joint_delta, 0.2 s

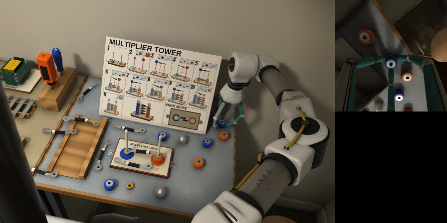R joints 102 41 -111 57 -77 79 -10, 698 -323 18, 0 0 -100, -92 -39 0, 34, tips 0 -23 200, 19 11 200, -22 12 199. Torso joints 269. Base. Camera -75 -163 870, 67 5 -74, 17 -98 9

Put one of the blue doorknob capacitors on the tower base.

R500500500501500500501481t500503500i495497500m504498500
